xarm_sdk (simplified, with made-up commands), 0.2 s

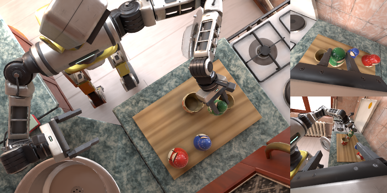R 342 -85 350, -1 93 -37, 93 14 33, 110. L 495 369 209, 72 19 -67, 27 -96 1, 44. Base. Camera 433 79 1065, -12 6 -99, 47 88 0
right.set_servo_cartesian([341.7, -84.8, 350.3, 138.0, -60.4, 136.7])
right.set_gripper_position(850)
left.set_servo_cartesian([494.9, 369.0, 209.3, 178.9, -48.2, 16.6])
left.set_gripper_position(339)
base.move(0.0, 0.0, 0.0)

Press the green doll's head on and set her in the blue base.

right.set_servo_cartesian([341.7, -84.8, 350.2, 138.0, -60.4, 136.7])
left.set_servo_cartesian([494.0, 413.4, 200.7, 179.2, -48.0, 19.6])
left.set_gripper_position(262)
